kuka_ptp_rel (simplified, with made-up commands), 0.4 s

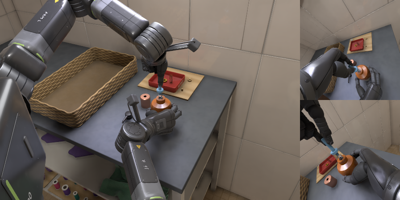R joints 56 -9 -89 84 -11 -55 146, 420 319 893, 15 90 -42, 99 -16 0, 64, tips 16 8 124, 24 87 125, 6 88 125, -10 43 56, -22 42 51. L joints 127 49 -121 118 81 -107 137, 423 322 1012, 1 4 -100, -22 -98 -4, 0, tips 16 -37 124, 17 -56 126, 7 -45 63, -10 -43 56, -22 -42 51. Torso joints 272. Base. Camera 261 -326 1472, 15 77 -63, 97 -24 -7

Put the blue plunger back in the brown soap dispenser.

R: GRIP(49.2)
L: PTP_REL {A1 -0.43, A2 -0.08, A3 -0.10, A4 0.04, A5 -0.29, A6 0.24, A7 0.31}
